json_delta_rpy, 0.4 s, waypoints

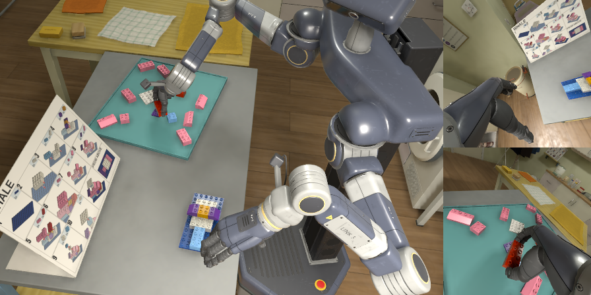R 536 -268 82, 15 3 -99, 23 -97 0, 58, tips 15 11 124, 23 83 126, 6 84 125, -10 42 56, -22 42 51. L 391 404 281, 0 0 -100, -100 0 0, 96, tips 15 12 123, 21 -106 124, 4 -106 125, -13 -107 122, -28 -104 102. Base. Camera 508 794 1034, -13 -66 -74, -99 13 5

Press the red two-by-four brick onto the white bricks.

{"right": {"position": {"x": -44.9, "y": 141.9, "z": 3.8}, "rotation": {"roll": 0.3, "pitch": 0.1, "yaw": 20.9}, "grip": 0.45, "thumb": {"thumb_x": 2.0, "thumb_y": 27.9, "thumb_z": -4.3}, "index": {"index_x": -1.0, "index_y": -14.3, "index_z": -1.2}, "middle": {"middle_x": -0.3, "middle_y": -13.4, "middle_z": -2.3}, "ring": {"ring_x": -0.5, "ring_y": -0.5, "ring_z": 0.6}, "little": {"little_x": 0.7, "little_y": -0.8, "little_z": 0.7}}, "left": {"position": {"x": -0.1, "y": 0.3, "z": -0.2}, "rotation": {"roll": -0.1, "pitch": 0.0, "yaw": 0.0}}}
